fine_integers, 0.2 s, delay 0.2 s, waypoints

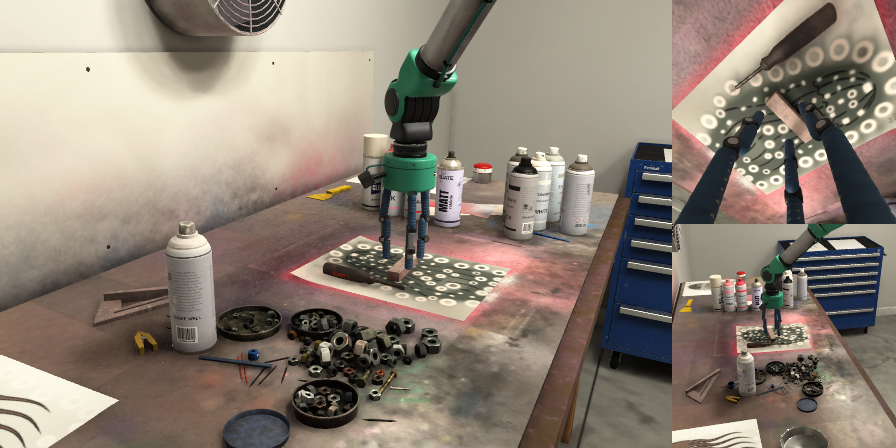R 899 111 44, 0 0 -100, 67 74 0, 63. Camera -89 529 433, 92 -26 -29, -27 -96 1
89918,11148,4364,11249,29302,-22,6293

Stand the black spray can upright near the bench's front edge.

92708,6227,11364,8967,30126,-25,7294
